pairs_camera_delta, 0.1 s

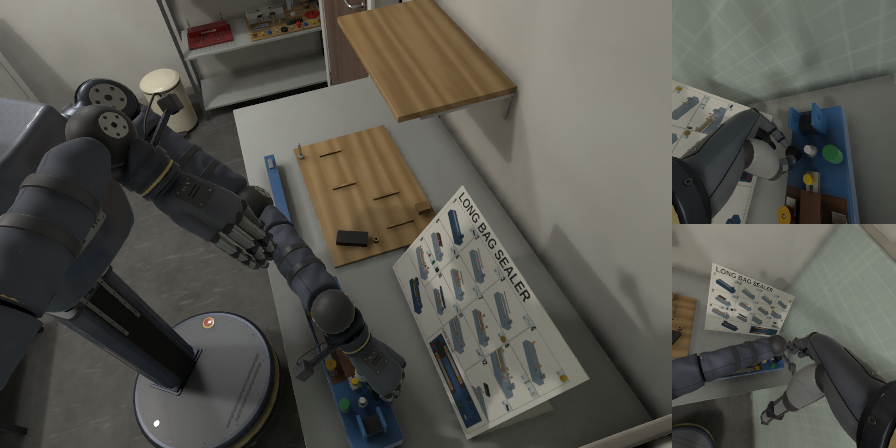R -152 23 614, 8 59 80, 95 20 -24, 96, tips 15 -12 123, 21 106 124, 4 106 125, -13 107 122, -28 104 102. L 81 322 789, 8 59 80, -77 -48 43, 6, tips 15 -32 124, 15 -61 125, 7 -44 74, -10 -40 66, -21 -39 60. Camera 931, -8 -59 -80

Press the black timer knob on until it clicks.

R: position x=+0 y=+0 z=+0 | L: position x=+1 y=+3 z=+4 grip=-5 thumb thumb_x=+1 thumb_y=-5 thumb_z=-1 index index_x=+0 index_y=+4 index_z=-1 middle middle_x=+0 middle_y=+0 middle_z=+0 ring ring_x=+0 ring_y=+0 ring_z=-1 little little_x=+0 little_y=+0 little_z=-1
